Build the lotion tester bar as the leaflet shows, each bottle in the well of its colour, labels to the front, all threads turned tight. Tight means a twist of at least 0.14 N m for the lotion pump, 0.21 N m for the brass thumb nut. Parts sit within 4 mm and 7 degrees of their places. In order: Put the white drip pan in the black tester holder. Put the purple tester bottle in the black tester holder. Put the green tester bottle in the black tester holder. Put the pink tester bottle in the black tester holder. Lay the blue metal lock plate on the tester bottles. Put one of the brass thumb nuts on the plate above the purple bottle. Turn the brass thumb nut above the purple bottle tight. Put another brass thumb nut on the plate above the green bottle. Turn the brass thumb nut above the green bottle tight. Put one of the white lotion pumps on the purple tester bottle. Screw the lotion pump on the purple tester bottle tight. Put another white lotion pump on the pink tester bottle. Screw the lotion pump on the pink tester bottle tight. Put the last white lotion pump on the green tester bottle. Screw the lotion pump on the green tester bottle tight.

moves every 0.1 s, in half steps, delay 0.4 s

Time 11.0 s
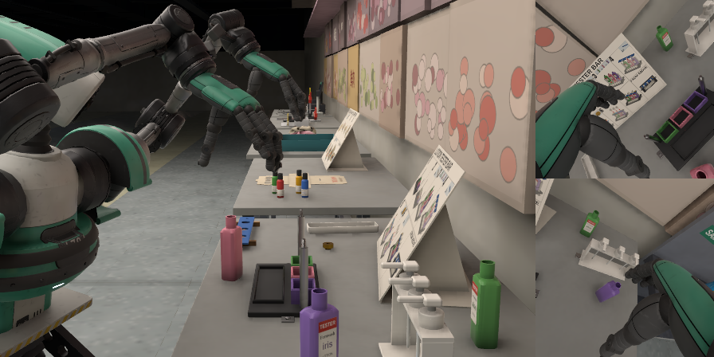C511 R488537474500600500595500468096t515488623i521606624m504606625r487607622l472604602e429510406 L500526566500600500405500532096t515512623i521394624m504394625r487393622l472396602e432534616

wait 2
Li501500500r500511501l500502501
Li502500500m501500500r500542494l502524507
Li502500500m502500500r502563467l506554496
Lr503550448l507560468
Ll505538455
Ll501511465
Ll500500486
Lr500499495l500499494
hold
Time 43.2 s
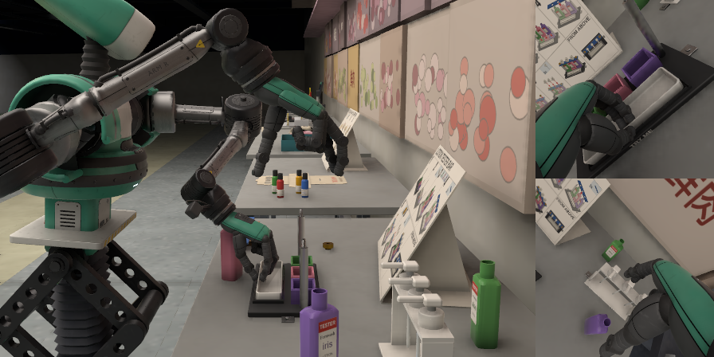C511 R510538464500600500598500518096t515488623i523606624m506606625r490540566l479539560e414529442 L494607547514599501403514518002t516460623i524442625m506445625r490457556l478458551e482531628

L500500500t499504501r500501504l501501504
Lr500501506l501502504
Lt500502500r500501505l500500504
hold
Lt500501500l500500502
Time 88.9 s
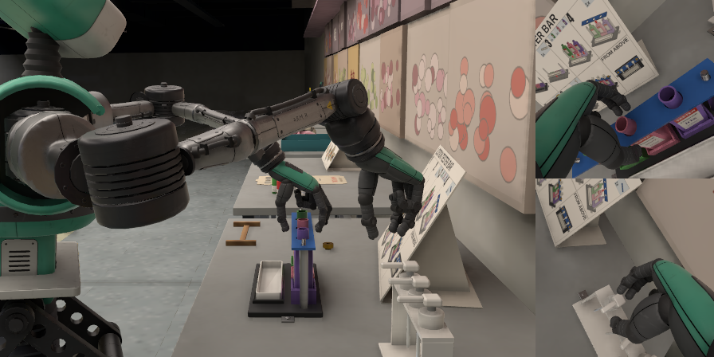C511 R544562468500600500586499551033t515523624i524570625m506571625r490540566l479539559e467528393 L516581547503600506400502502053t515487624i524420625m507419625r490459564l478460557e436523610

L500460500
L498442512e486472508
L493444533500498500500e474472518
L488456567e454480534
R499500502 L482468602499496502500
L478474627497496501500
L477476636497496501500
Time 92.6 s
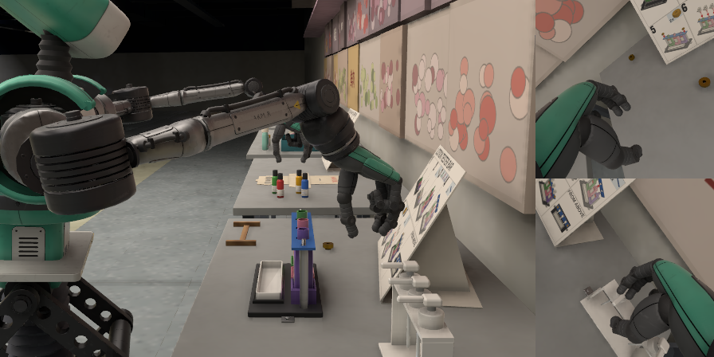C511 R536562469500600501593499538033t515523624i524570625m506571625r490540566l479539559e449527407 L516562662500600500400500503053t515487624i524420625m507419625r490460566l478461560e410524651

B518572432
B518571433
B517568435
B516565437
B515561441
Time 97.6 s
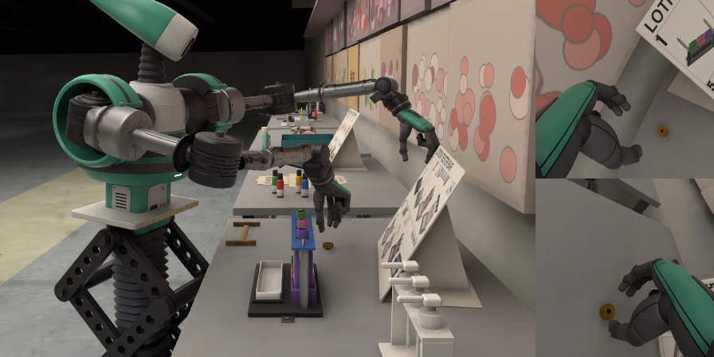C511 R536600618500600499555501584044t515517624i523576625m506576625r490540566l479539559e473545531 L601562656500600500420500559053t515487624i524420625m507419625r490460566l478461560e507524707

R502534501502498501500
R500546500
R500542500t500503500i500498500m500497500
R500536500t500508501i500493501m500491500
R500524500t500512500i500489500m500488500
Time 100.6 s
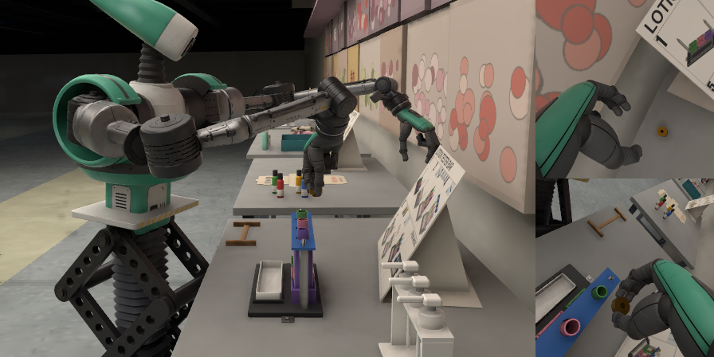C511 R523564554501600499478501598019t515530624i524563624m507565625r490542556l478542551e457535505 L601562656500600500420500559053t515487624i524420625m507419625r490460566l478461560e507524707

R479532390499474502500e486476488
R485538421499480502500e492484493
R488534455497486501500
R495520481
Rt500516495m500490496
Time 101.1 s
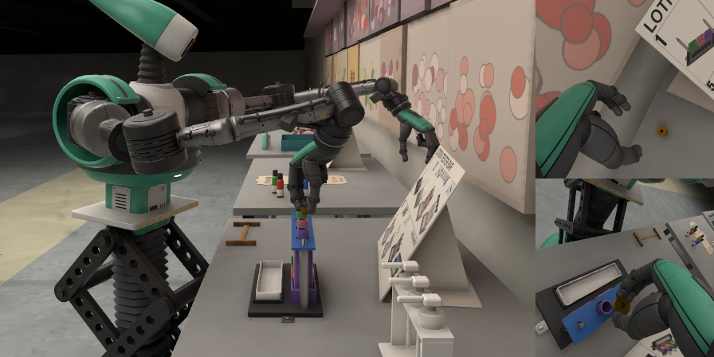C511 R516567523501600500451500587019t515530624i523564625m506565625r490543556l478542551e451532499 L601562656500600500420500559053t515487624i524420625m507419625r490460566l478461560e507525707

R500500500t500512497i500495499m500492497
hold
hold
R500508500
R501516498502500501500t500512496m500493497
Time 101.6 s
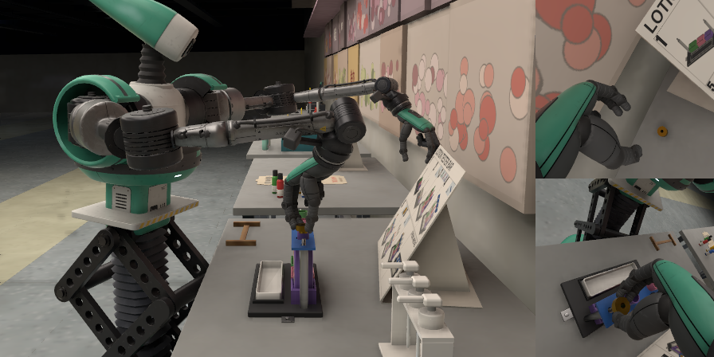C511 R515572514501600499444501583020t515530624i523564625m506565625r490543556l478542551e450531498 L601562656500600500420500559053t515487624i524420625m507419625r490460566l478461560e507525707

R501520498
R500516500t500511497i499496499
R499510502t500512497
Rt501513496i499495498m500492497
Rt501514496
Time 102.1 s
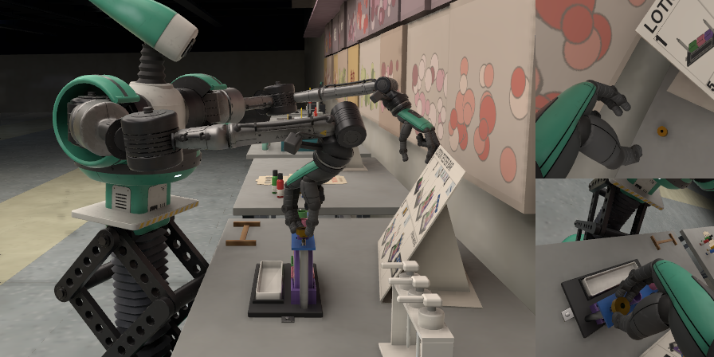C511 R515575514500600500444500583020t515529624i524563625m506565625r490543556l478542551e450532498 L601562656500600500420500559053t515487624i524420625m507419625r490460566l478461560e507525707

hold
hold
R499502502500508500500t501513497
R499506502500522500500t501511497i499496499m499493498
R499506502500560500500i499497499m499494498
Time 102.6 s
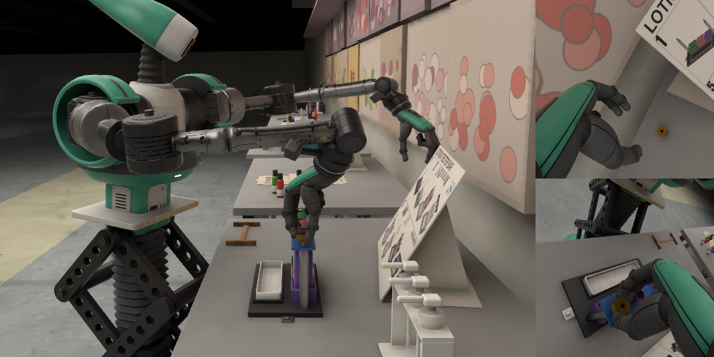C511 R515576514500600500444500583020t515529624i524563624m507565625r490543556l478542551e450533499 L601562656500600500420500559053t515487624i524420625m507419625r490460566l478461560e507525707

R500502500501598498500t500512497e419506453
R500502500500622500500
R500500500500626500500t500514496i499496499m500494498
R500500500500626500500e388492463
R500502500499624497500
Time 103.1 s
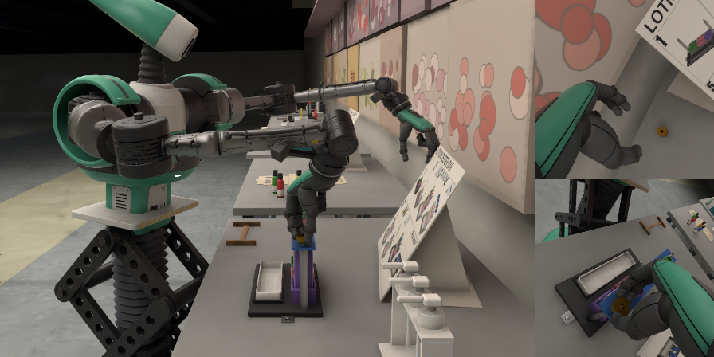C511 R515577514500600499469501595020t515528624i523563624m506564625r490543556l478542551e446534496 L601562656500600500420500559053t515487624i524420625m507419625r490460566l478461560e507525707

R500500500499616497500
R501500498501606498500t501513497
R501502498501602498500
R501500498500602500500
R501502498500602500500
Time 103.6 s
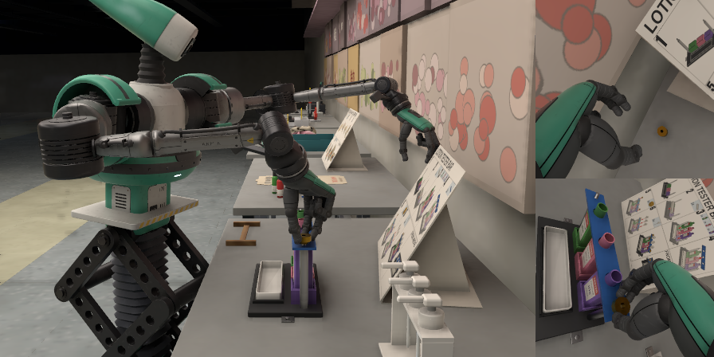C511 R515577514500600499570501572020t514529624i523563624m506565625r490543556l478542551e420533486 L601562656500600500420500559053t515487624i524420625m507419625r490460566l478461560e507524707

R501502498500608500500t501511497
R501502498500616500500t501510497
R502502497500622500500t500509497
R502502497499626502500i499496499e600506521
R499500497499626502500t500511497m500494498e612500532
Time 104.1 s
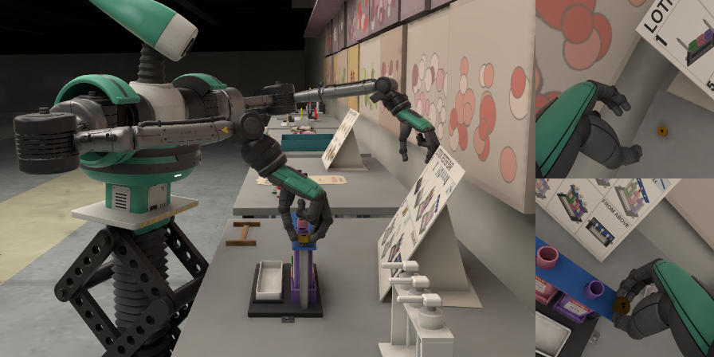C511 R515577514500600500600500500020t515530624i523564625m506565625r490543556l478542551e411531485 L601562656500600500420500559053t515487624i524420625m507419625r490460566l478461560e507524707

R498500499499626502500t501513497i499496499m500494498e614492542
R497502501499626502500i499495499m500493498e608468548
R497500501499624502500t501514496e594444550
R498500499499604502500t501512496e572440547
R498500499499576502500t500510498i499496499m500494498e547458535
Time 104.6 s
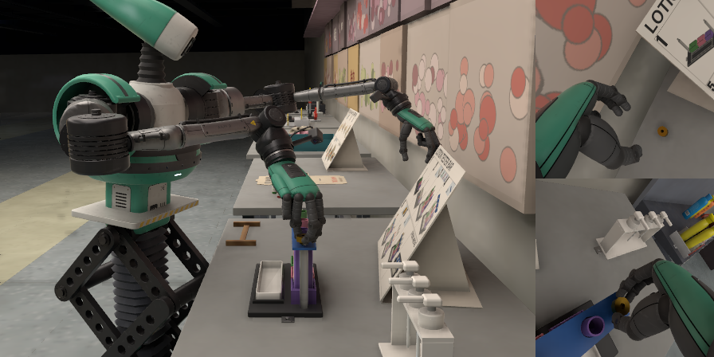C511 R515577514501600501541501409020t515529624i523563625m506564625r490543556l478542551e430532488 L601562656500600500419500559053t515487624i524420625m507419625r490460566l478461560e507524707

R498498499500542500500t500504499i500499499m500498499e523472520
R497498498500516500500t500499500i500501500m500501500
Ri500502500e501488503
Rt500499500i500502500m500502500
Rt500499500i500503500m500503500
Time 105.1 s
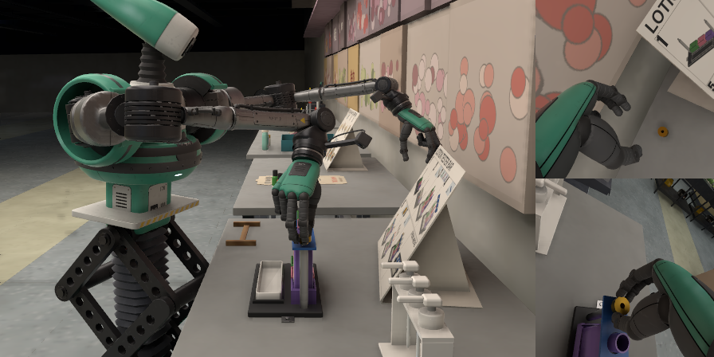C511 R515577514500600500460501408020t515529624i523564625m506565625r490543556l478542551e451521499 L601562656500600500420500559053t515487624i524420625m507419625r490460566l478461560e507524707

Rt500498500i500503500m500504500
R500500500t500498500
hold
Ri500501500m500501500r500499502l500500502
Rt500499500r500498506l500499504
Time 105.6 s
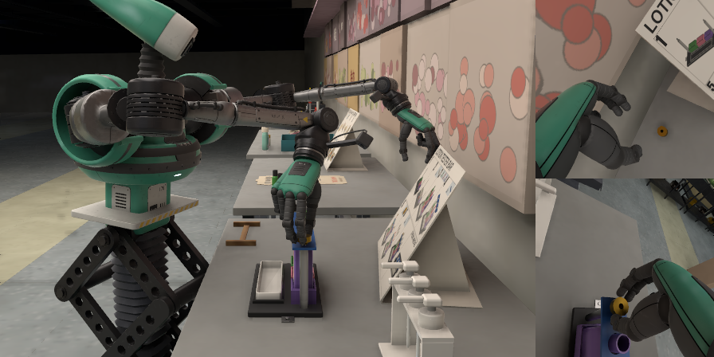C511 R515577514500600500453500412027t515526624i523567625m506567625r490543556l478542551e452519500 L601562656500600500420500559053t515487624i524420625m507419625r490460566l478461560e507524707

Ri500501501r500499505l501498506
Ri500501501l501499504
Rr501498503l500500502
Rr501498504l500500502
Rr500499503
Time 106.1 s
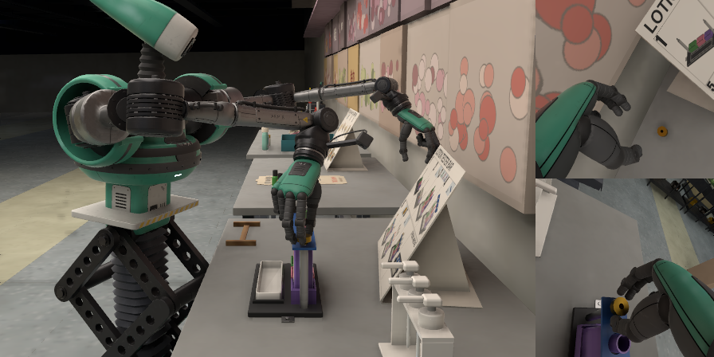C511 R515577514500600500453501411031t515524624i523569625m506570625r490541560l478541554e452519500 L601562656500600500420500559053t515487624i524420625m507419625r490460566l478461560e507524707

R502496501500480500500r500501503l501499502e492478498
R502488501500436500500e467444489 Le500504500
R502484501500398500500e439440473
R497488501500382500500
R496496500502382501500
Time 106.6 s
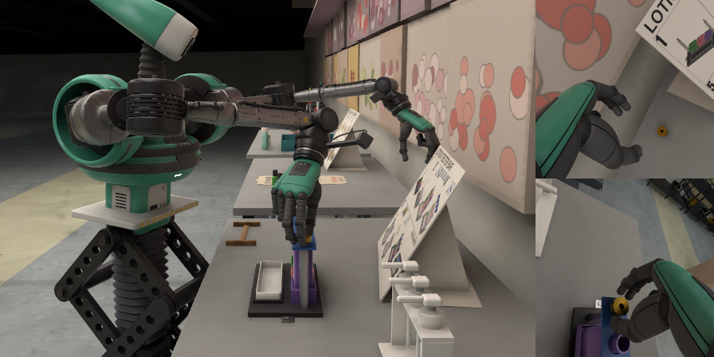C511 R515577514500600500453501411032t515524624i523570626m506570625r490539565l478540558e452519500 L601562656500600500420500559053t515487624i524420625m507419625r490460566l478461560e507524707

R498498499502382501500
R500500500501380498500
R500500500501380498500
R498500499501384498500e411528478
R498498499501392498500
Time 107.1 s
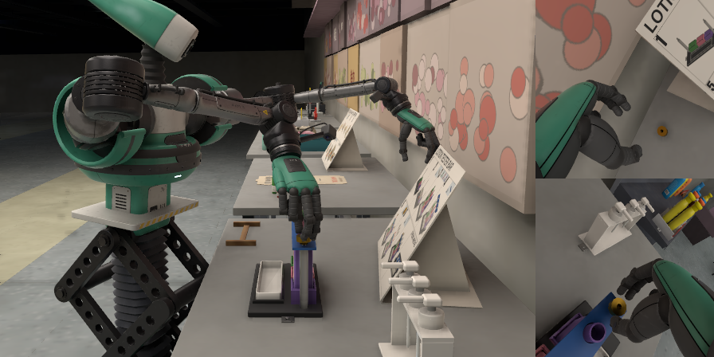C511 R515575514499600501541501409032t515524624i523570626m506570625r490540566l479539559e437510493 L601562656500600500420500559053t515487624i524420625m507419625r490460566l478461560e507525707

R498498499503398499500
R499502497503404499500
R502500497503408499500
R502500497503408499500
R501498498503404499500
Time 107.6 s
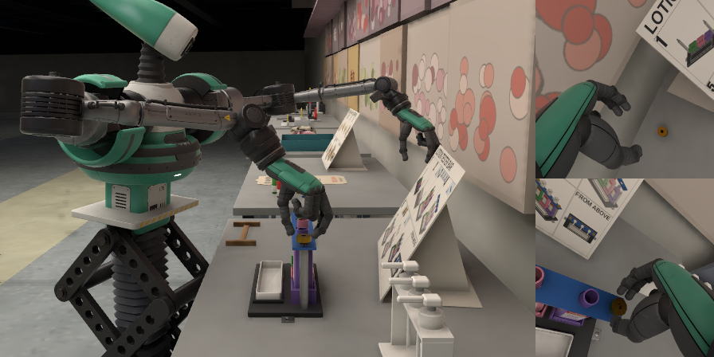C511 R515575515500600499599500485032t515524624i523570626m506570625r490540566l479539559e414517486 L601562656500600500420500559053t515487624i524420625m507419625r490460566l478461560e507525707

R500498500501400498500
R500500500500392500500
R500500500500384500500
R500500500502380501500
R499500502502380501500e610502540
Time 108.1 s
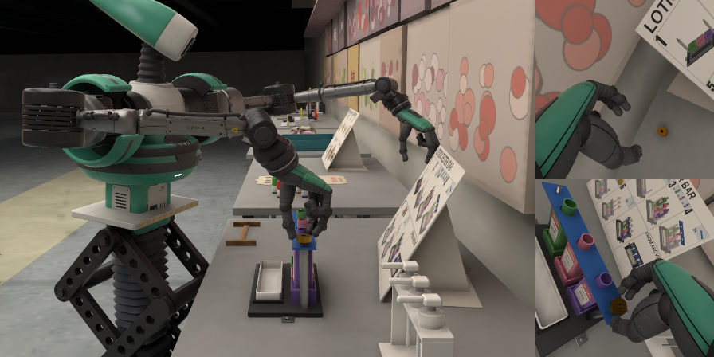C511 R515575514500600500578500563032t515524624i523570626m506570625r490540566l479539559e414521485 L601562656500600500420500559053t515487624i524420625m507419625r490460566l478461560e507525707

R499506502500380500500
R500512500498386499500t500502500i500496500m500497500e596494553
R500512500499426502500t500505500i500494500m500495500
R501506498497470501500i500494500m500495500
R498504499497498501500t499500500i500499500m500499500
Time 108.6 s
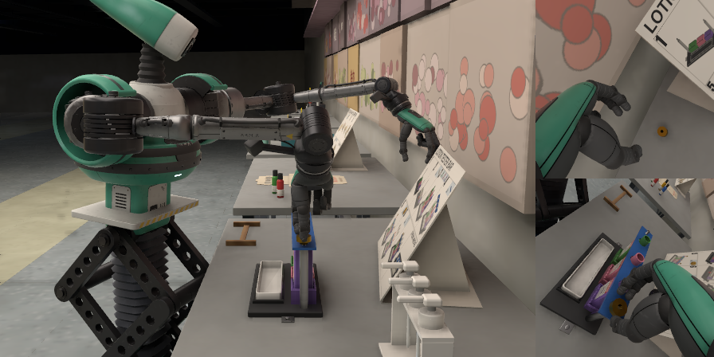C511 R515575514501600501489500599032t515524624i523570626m506570625r490540566l479539559e436525491 L601562656500600500420500559053t515487624i524420625m507419625r490460566l478461560e507525707

R497502498497510501500t500505499i500497499m500498499r500500499
R498500499499526502500t501511497i499495498m500496498r500500497l500500497
R500500500500548500500t501510497m500497498l501500497
R499500502500578500500t501506498i500498499m500498499r500500497e436498462
R499498502498602499500t501508498i500497499m500497499r499500497l501501498
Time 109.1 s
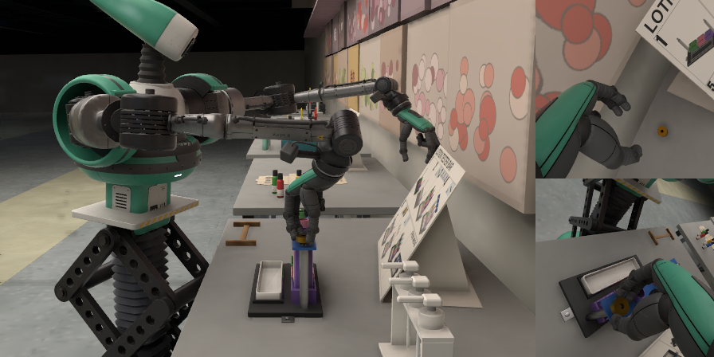C511 R515577514501600500449500586025t515526624i523565626m506566625r490540566l479539559e449524498 L601562656500600500420500559053t515487624i524420625m507419625r490460566l478461560e507525707

R500498500498616499500t501512497i499495498m499495498l500500498e398488457
R500498500500620500500t502514496i499493498m499494498r500500497l500500498
R500498500501618498500t502516495m499493497l500500498
R500498500499614497500t502518495i499491498m500491497r500501497l500501498
R500498500499604497500l500501498e432482490
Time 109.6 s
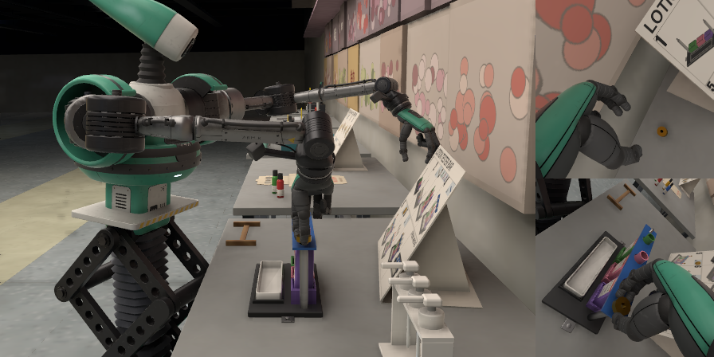C511 R515578514500600499508501600021t515528623i524563625m507565624r490540562l479540556e437524491 L601562656500600500420500559053t515487624i524420625m507419625r490460566l478461560e507525707

R500498500501596498500t502518495i498490497m500490497r500501498l500501498
R503498499500590500500t502515495i498491497m499491497r500501498
R501500498500588500500t502513496i499492497m499492497l500501499
R501500498500590500500t501511497i499493498m500493498r499501499
R501500498500596500500t501511497i499494498m500494498r499501499
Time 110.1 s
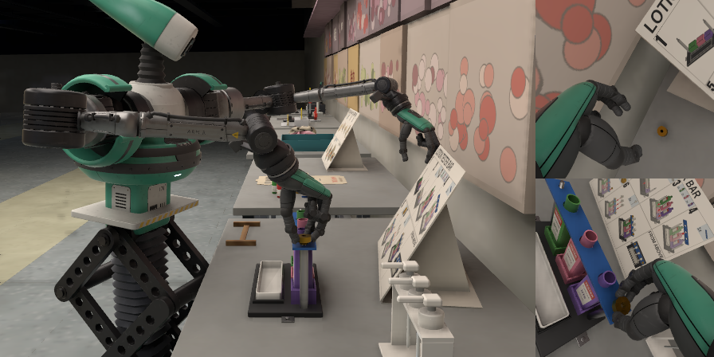C511 R515578514500600499582501557019t515530624i524563625m506565625r490541558l479540553e415521485 L601562656500600500420500559053t515487624i524420625m507419625r490460566l478461560e507525707

R501500498500604500500
R501500498498612499500t501509498i499494499r500501499
R501500498498618499500m500494498e593480522
R501498498500620500500
R499500497499620502500i499495498m500495498e607482543 Le500498500
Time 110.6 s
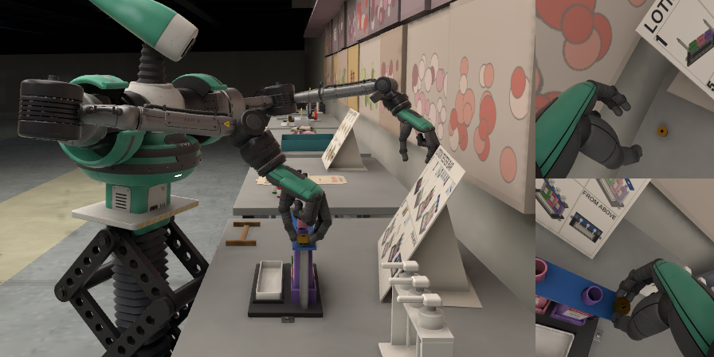C511 R515578515500600501596501473019t515529624i524563625m506565625r490542556l478542551e413518485 L601562656500600500420500559053t515487624i524420625m507419625r490460566l478461560e507525707

R498500499499620502500t500509498i499497499m500496499
R498500499499620502500t500508498m500497499e593494551 Le499502502
R498500499499608502500e577482552 Le500502500
R498498499499586502500t501507498e557468550
R498498499500558500500t501504499i500498499m500498499e532470534
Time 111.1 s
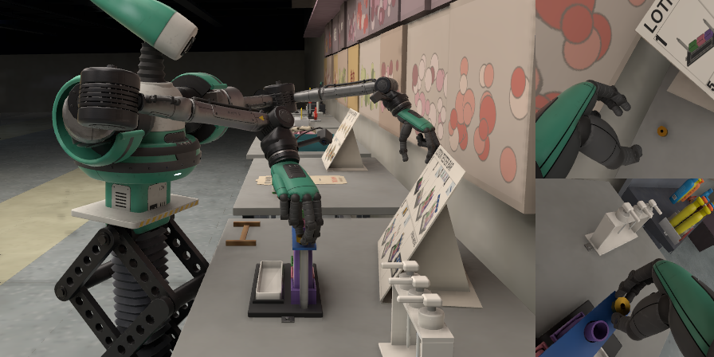C511 R515578514500600501527501404020t515528624i524562625m506564625r490543556l478542551e435514491 L601562656500600500420500559053t515487624i524420625m507419625r490460566l478461560e507524707

R498498499500528500500t500501500i500499500m500499500
R498496499500508500500t500499500i500501500m500501500
Rt500499500i500502500m500501500
Rt500498500i500503500m500502500
Rt500498500i500503500m500503500
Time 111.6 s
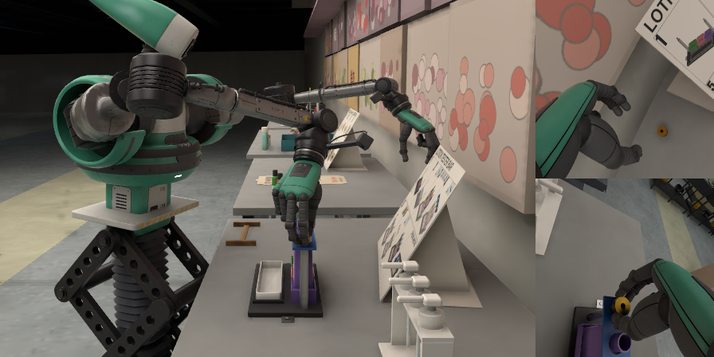C511 R515578514500600501454501411021t515528624i524563625m507565625r490543556l478542551e452510503 L601562656500600500420500559053t515487624i524420625m507419625r490460566l478461560e507525707

Rt500496500i500504500m500504500
Rt500498500i500504500r500498502l500499502
Rr500499504l501498503
Ri500502500r500497505l501498505
Rr500499506l500499503
Rt501500500
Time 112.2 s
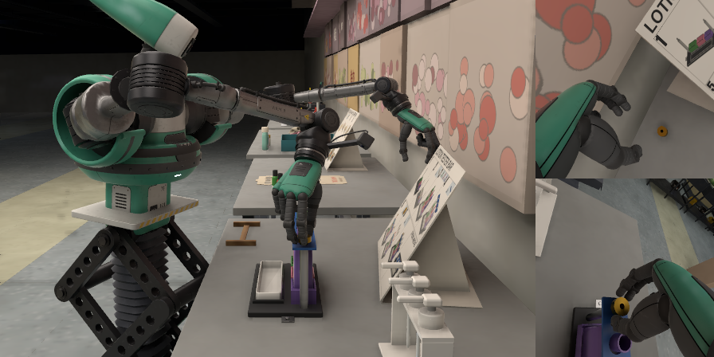C511 R515578514500600501453501412029t514524624i524567625m507569625r490543556l478542551e452509503 L601562656500600500420500559053t515487624i524420625m507419625r490460566l478461560e507525707

Rr500501503l500500502
Rr500500502
Rr500500502
R499498502500496500500l501500502
R499492502500458500500r500500501
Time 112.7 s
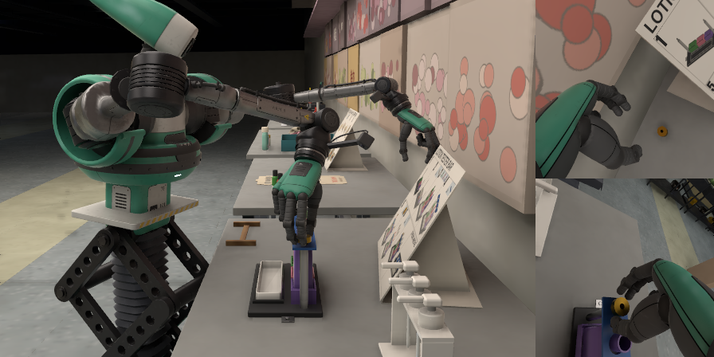C511 R515578514500600501453501412032t515523624i524570625m507570625r490540563l478539556e452509503 L601562656500600500420500559053t515487624i524420625m507419625r490460566l478461560e507525707

R500486500500414500500
R498486499500388500500l500500501e426480457
R498494499501382498500e412486453
R497498501501380498500
R499500502500380500500
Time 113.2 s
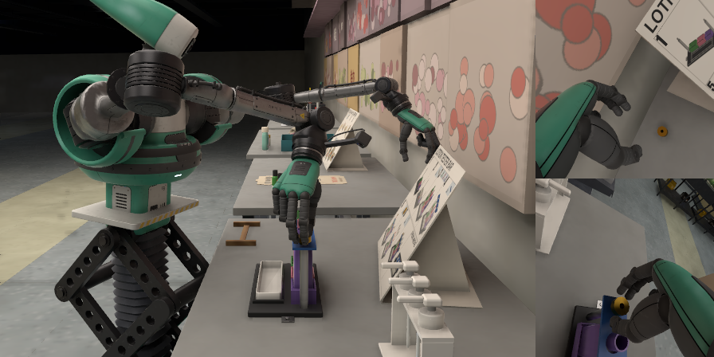C511 R515577514500600501470501404032t515523624i524570625m507570625r490540566l479539559e451508502 L601562656500600500420500559053t515487624i524420625m507419625r490460566l478461560e507525707

R499500502500380500500e395528458
R498500499502382501500
R498498499503390499500
R498500499503398499500
R499500497503404499500e463518493
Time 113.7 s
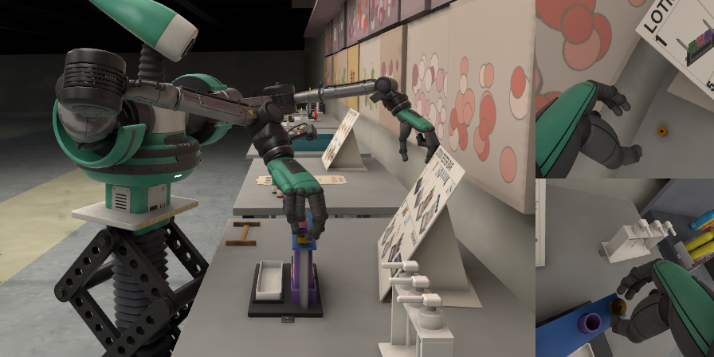C511 R515576515499600500567501426032t515523624i524570625m507570625r490540566l479539559e429508491 L601562656500600500420500559053t515487624i524420625m507419625r490460566l478461560e507525707

R501500498503408499500
R503498499504410497500
R501498498503408499500e519540495 Le501500498
R501500498501404498500e538552498
R498502499502398501500 Le500494500
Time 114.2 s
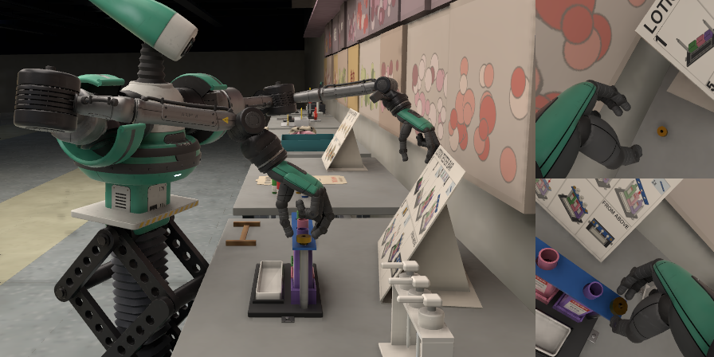C511 R515575515499600499600501509032t515523624i524570625m507570625r490540566l479539560e412514486 L601562656500600500420500559053t515487624i524420625m507419625r490460566l478461560e507525707

R500500500502390501500
R502496501501382498500
R499502502501380498500
R500504500500380500500
R501510498499380502500e607494555
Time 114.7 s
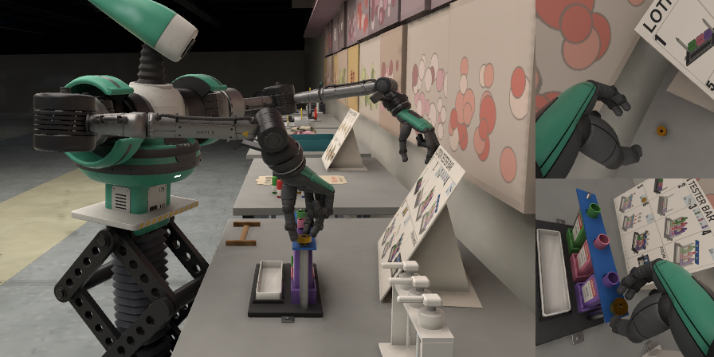C511 R514575514499600500560501580032t515523624i524570625m507570625r490540566l479539560e418523486 L601562656500600500420500559053t515487624i524420625m507419625r490460566l478461560e507525707

R501512498499396502500t500504500i500496500m500495500e592490553
R500508500497438501500t500505500i500495500
R498504499497480501500i500495500m500495500
R497502498497502501500t500502500i500499500m500499500
R497500498499516502500t501510498i499497499m499497499r500500498l500500499
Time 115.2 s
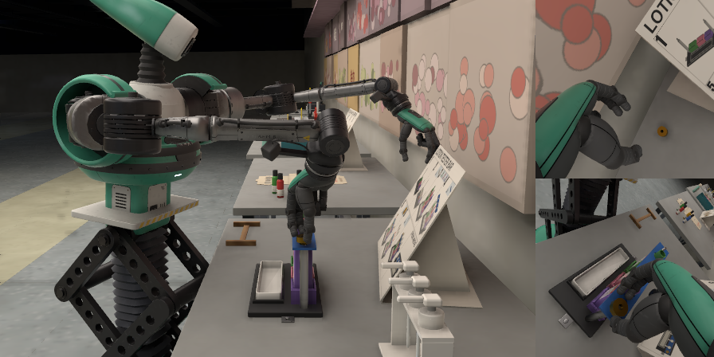C511 R515577514501600501471500596032t515523624i524570625m507570625r490540566l479539560e443525494 L601562656500600500420500559053t515487624i524420625m507419625r490460566l478461560e507524707

R498500499500532500500t502518495i499494498m499494497r500500497l501500497
R500500500498556499500t502519494i499493498m499493497
R499500502498586499500t502518495i499492498m500491497r500500497l501501497e425500458
R499498502500610500500t501517495r500500497
R499498502500618500500i499493498l500500498e395490458
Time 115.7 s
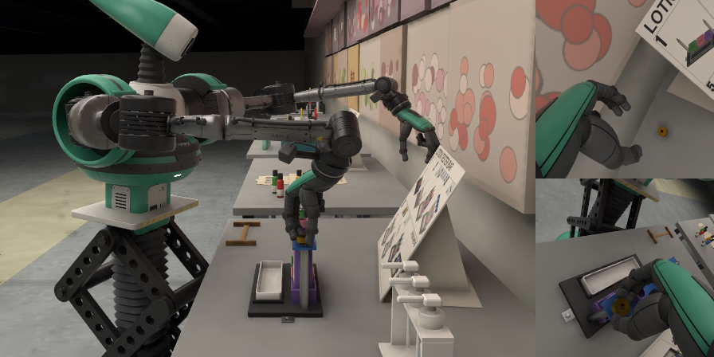C511 R515578514500600500453500588022t515527624i523564625m506564625r490540565l478539559e449525498 L601562656500600500420500559053t515487624i524420625m507419625r490460566l478461560e507524707

R501500503500618500500t501515495i499494498r500500497l500500498
R502500501499618497500t502514496i499495499m499492497l500500498
R502500501499612497500t502512497i499497499m499493498r500501497l500501498e415488485
R500498500501602498500m500494498l500501498
R500500500501594498500t501511497r500501498l500501498
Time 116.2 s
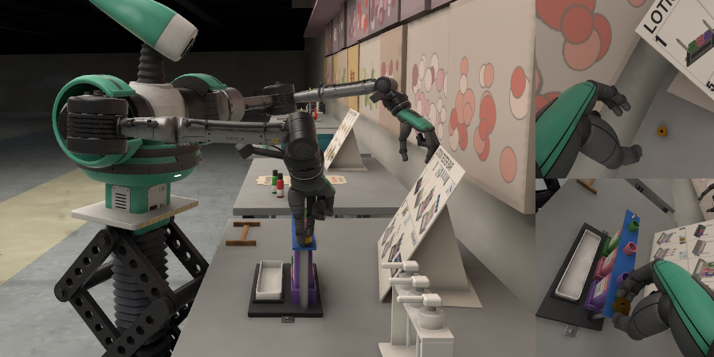C511 R515578514499600499533501594019t514529624i524562625m506564625r490540561l479540555e431524488 L601562656500600500420500559053t515487624i524420625m507419625r490460566l478461560e507525707

R503500499500590500500r500501499e477482496
R500500500499588502500l500501499
R500500500500590500500r499501499
R501500498500598500500r499501499
R501500498500608500500
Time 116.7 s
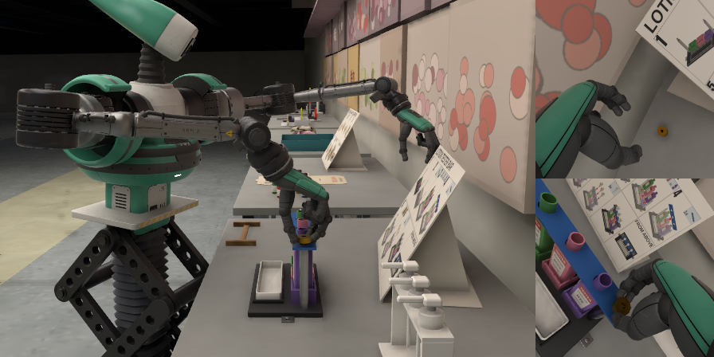C511 R515578515500600500595500532020t514529624i523563625m507564625r490541557l478541552e412521485 L601562656500600500419500559053t515487624i524420625m507419625r490460566l478461560e507524707

R501500498499616502500
R501500498499620502500e600480526
R501500498499620502500t502512497i500495499m499493497r500501500
R501500498497620501500e608486544
R499500497497620501500
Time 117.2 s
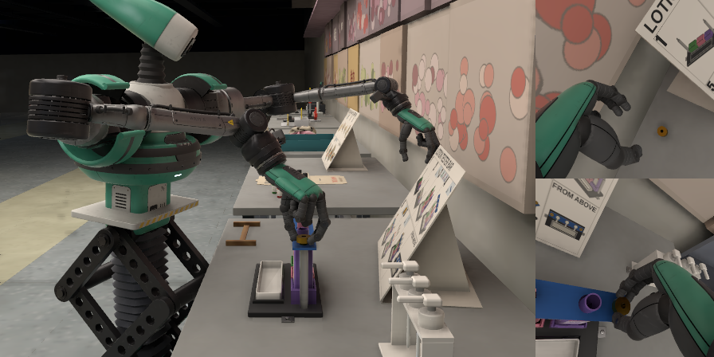C511 R515578515500600501587500450020t515529624i523563625m507564625r490542556l478542551e417518486 L601562656500600500420500559053t515487624i524420625m507419625r490460566l478461560e507524707

R498500499499620502500i499496499e590492552
R498500499500604500500e570478550 Le500502500
R498498499500580500500t501510497i499497499m500495498e549468543 Le500504500
R498498499500548500500t500505499i500499499m500498499e526474528
R498496499t500499500i501500500m500501500
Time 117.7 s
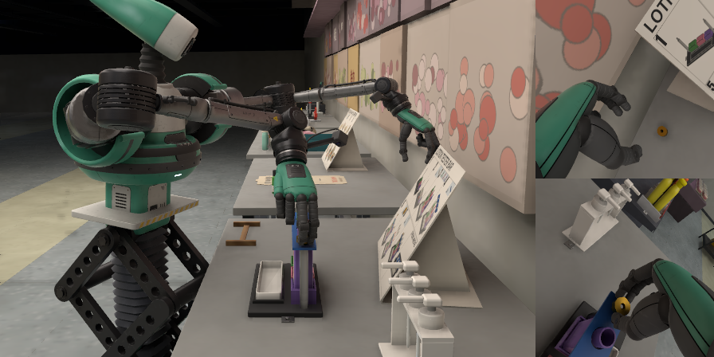C511 R515578514500600501501501400020t515529624i524562625m506564625r490543556l478542551e441515494 L601562656500600500420500559053t515487624i524420625m507419625r490460566l478461560e507524707

R498496499500504500500t500499500i500501500e502488505
Rt500499500i500502500m500501500e503494504
Rt500498500i500502500m500502500
Rt500497500i500504500m500504500
Rt500497500
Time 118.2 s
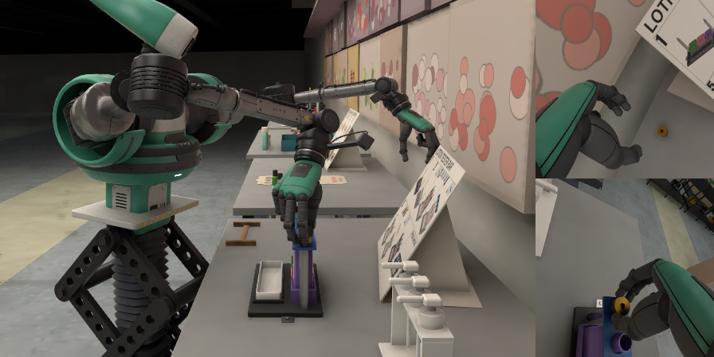C511 R515578514500600501453501412022t515527624i524563625m506565625r490543556l478542551e452510503 L601562656500600500420500559053t515487624i524420625m507419625r490460566l478461560e507525707

Ri500503500r500499502l500499502
Rm500501500r500497504l500499503
Ri500502500m500501500r500497505l501498505
Rr500499506l500499503
Rr500500504l501498503
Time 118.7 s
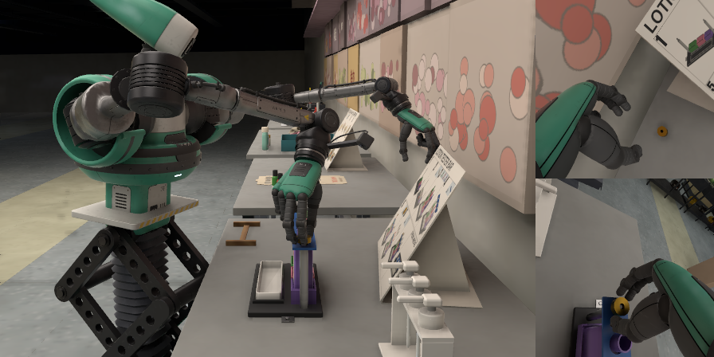C511 R515578514500600501453501412029t515524624i524567625m506569625r490543556l478542551e452509503 L601562656500600500420500559053t515487624i524420625m507419625r490460566l478461560e507525707

Rr500501503l501499503
Rr500500502l501499503
Rr500500502
R500498500500486500500
R500490500500444500500l500500501
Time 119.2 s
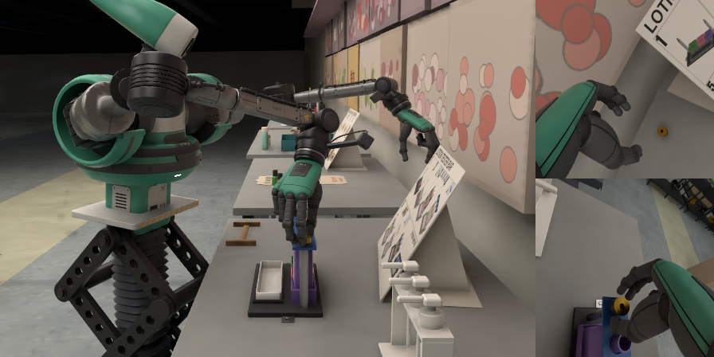C511 R515578514500600501453501412032t515523624i524570625m506570625r490540564l478539557e452509503 L601562656500600500420500559053t515487624i524420625m507419625r490460566l478461560e507525707

R500484500500404500500e441478465
R497488501500384500500e421478456
R497496501500382500500e410490452
R497500501500380500500
R500500500502380501500
